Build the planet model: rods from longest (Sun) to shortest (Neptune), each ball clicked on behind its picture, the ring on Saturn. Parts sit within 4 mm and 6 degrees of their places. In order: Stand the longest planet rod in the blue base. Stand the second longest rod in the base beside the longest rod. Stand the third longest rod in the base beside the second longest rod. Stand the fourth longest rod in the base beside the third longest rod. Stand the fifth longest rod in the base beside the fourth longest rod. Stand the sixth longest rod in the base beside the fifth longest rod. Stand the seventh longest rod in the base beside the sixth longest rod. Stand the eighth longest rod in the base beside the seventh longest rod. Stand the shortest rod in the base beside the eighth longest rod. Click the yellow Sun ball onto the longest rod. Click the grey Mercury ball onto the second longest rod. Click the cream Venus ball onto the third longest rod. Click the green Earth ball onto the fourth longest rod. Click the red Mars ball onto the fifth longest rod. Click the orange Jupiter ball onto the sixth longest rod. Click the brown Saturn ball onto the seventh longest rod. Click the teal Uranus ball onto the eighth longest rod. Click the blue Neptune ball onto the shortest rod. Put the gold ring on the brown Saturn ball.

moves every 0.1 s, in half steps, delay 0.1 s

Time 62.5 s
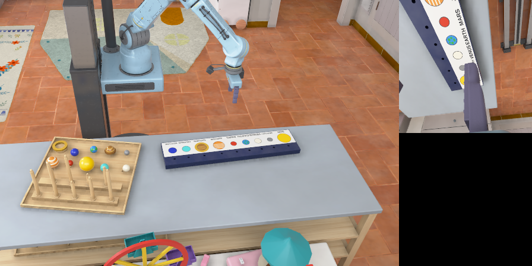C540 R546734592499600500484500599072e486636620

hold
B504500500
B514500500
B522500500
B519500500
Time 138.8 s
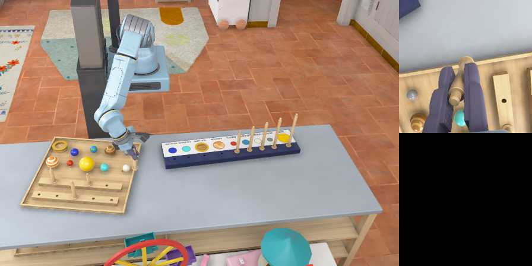C540 R463765524542591499496500400011e458663582

R602496546
R602498546
R603498548e552474529
R602498546
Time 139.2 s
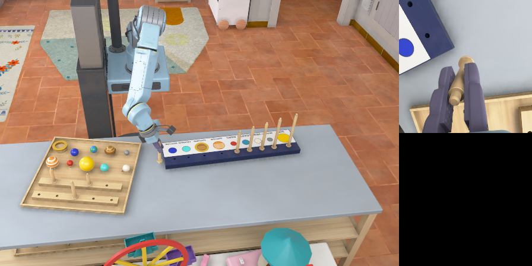C540 R486764534542591499496500400011e470656588

R602498546
R602498546
R603496548
R603498548
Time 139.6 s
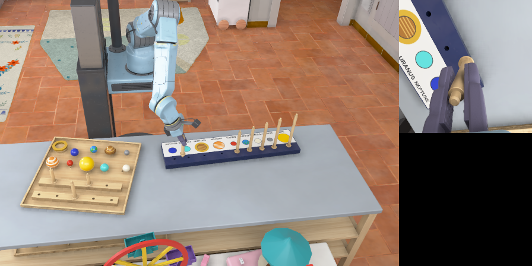C540 R508764545542591499496500400011e483653595

R602498546
R602498546
R598502545
R588510540
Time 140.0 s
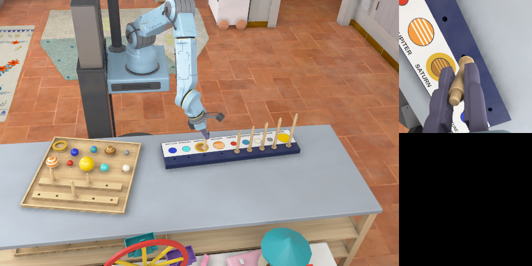C540 R528764554542591499496500400011e493653602

R566520527
R547528517
R522520507
hold
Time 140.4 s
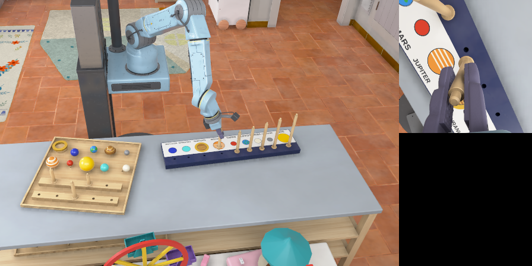C540 R541768559542591499496501400011e502656606

R500500500499500498500
hold
hold
R510510499501500502500
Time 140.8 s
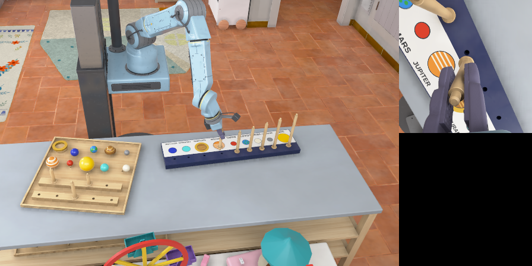C540 R541769559542591498496500400011e502657605

R520520498
R518524500
R507518499
R500518500
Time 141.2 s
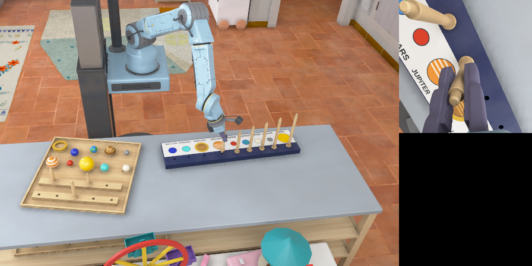C540 R544773559542591499496500400011e505661605

R500518500
R500514500e495508491
R500514500e495508491
R500516500e499510493
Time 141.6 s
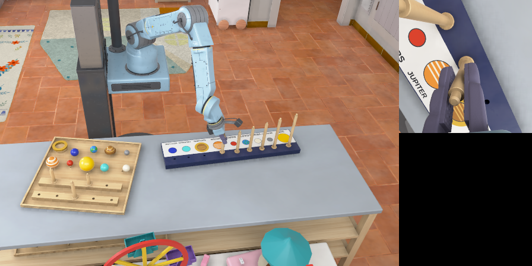C540 R544775559542591499496500400011e505662603

R500518500e502512493
R501520502e502512493
R501518502e502510493
R500508500e500504497
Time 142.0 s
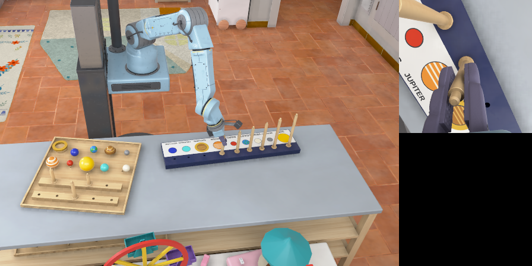C540 R544777559542591499496500400011e505664602

R500502500e501500502
R501500502e501500502
Re501500502
hold
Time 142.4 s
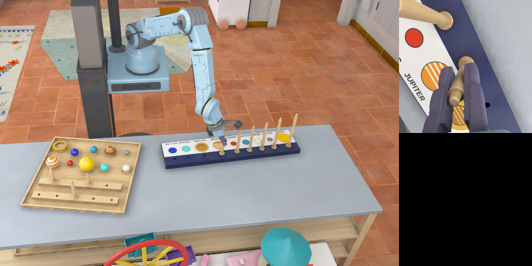C540 R544777559542591499496500400011e505663602

R500500500
R500500500500500500511
hold
hold
hold
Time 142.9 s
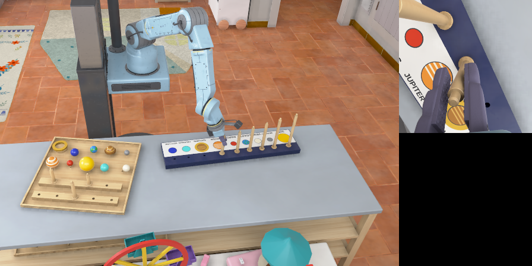C540 R544777559542591498496500400022e505663602

hold
hold
R500482497
R500460494
R498434494
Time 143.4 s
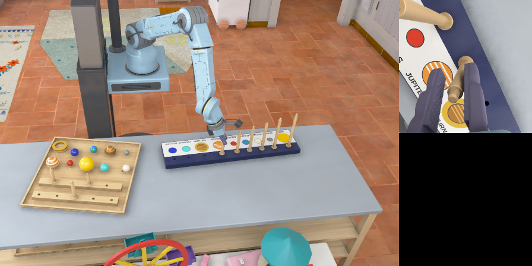C540 R544773559542591499496500400022e504661604

R492424494500502500506
R460432482500506500500
R424456468501510502500
R405480458501514502500
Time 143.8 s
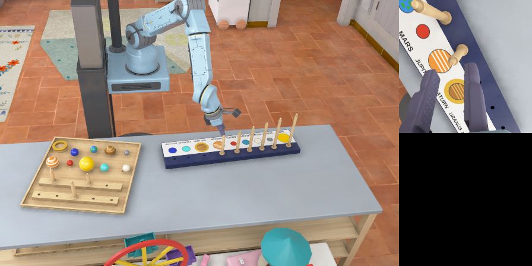C540 R535759555541591497492500400028e499651608

R401494457500516500500
R398500457500518500500
R399500455500518500500
R401502457500520500500
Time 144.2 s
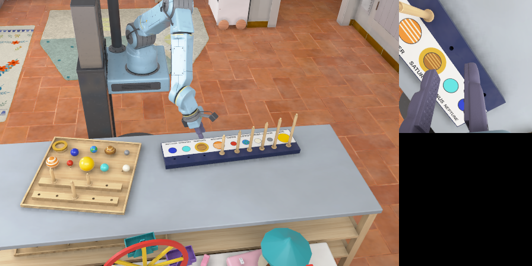C540 R516758546541591492481500402028e491650603

R399504455500522500500e447500470
R397502455500524500500
R398502457500524500500
R398502457500526500500
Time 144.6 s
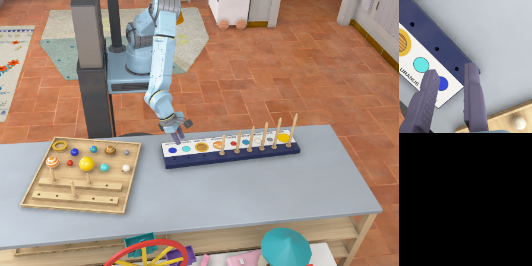C540 R494759536539591486464500407028e480650597

R399502455500526500500
R399502455498526501500
R401502457498526501500
R399500458499526498500
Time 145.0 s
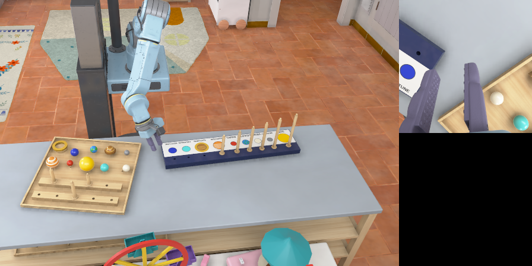C540 R472759526535591478447500415028e471652591

R397500455499526498500
R401502457500524500500
R398502457500526500500
R398502457500524500500
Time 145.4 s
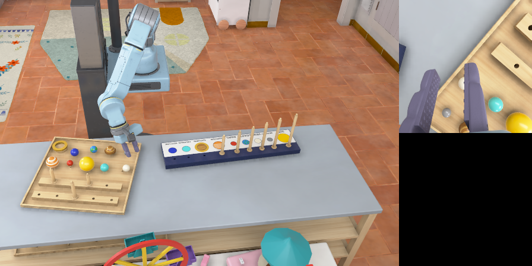C540 R450760517531591472431500427028e462657586

R397502455498524501500
R401502457498522501500
R399500458500520500500
R399500458500518500500
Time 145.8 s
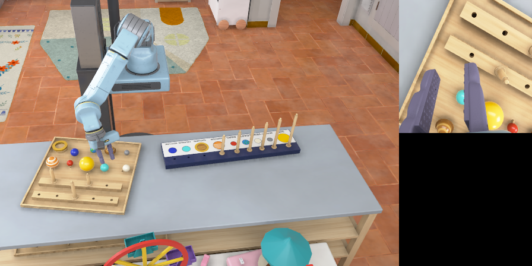C540 R428760507525591466420500441028e452665580

R401504457500516500500
R406508460497514500500
R414514463497512500500
R437522470500508500500
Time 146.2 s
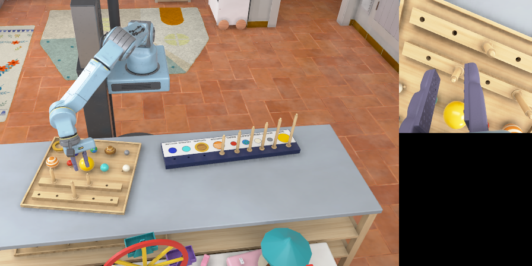C540 R406761497521591463413500450028e440676575

R466530479500506500500
R485522489
hold
hold
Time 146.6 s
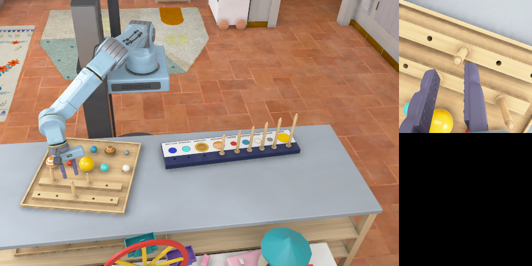C540 R399766494520591463411500454028e433685572

hold
R506532492
R512564484
R509572486
R506556495
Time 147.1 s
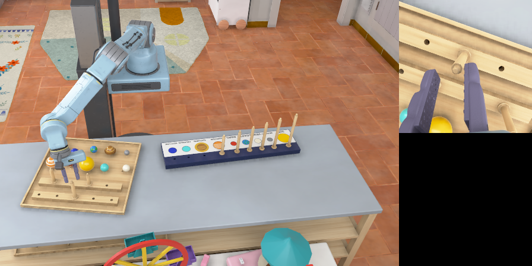C540 R401775491520591463411500454028e432693570

R504536502
R508520503
hold
hold
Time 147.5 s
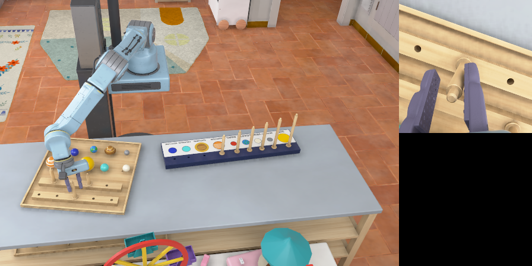C540 R402781492520591463411500454028e432696570

hold
R500500500500500500472
hold
hold
